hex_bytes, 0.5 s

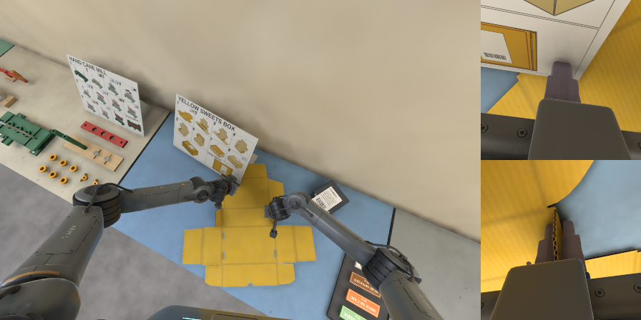R 149 925 89, 3 100 2, 100 -3 -3, 7. L -32 898 242, 27 86 43, 84 1 -54, 0. Base. Camera 943, 0 93 36, 100 0 0

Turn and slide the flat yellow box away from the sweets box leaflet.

7ED7E37FF7F980081FFF7800800800800800800FEB800800800
